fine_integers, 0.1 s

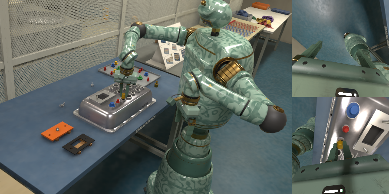R 458 -23 129, -1 0 -100, 98 -21 -1, 16. L 294 383 211, 0 0 -100, 0 -100 0, 110. Base. Camera 729 1237 839, -26 -84 -48, -97 21 15
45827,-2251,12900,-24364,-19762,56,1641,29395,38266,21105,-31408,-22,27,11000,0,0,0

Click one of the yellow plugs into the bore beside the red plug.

45846,-2331,12356,-24364,-19762,57,47,29375,38263,21111,-31405,-21,28,11000,9,1,1
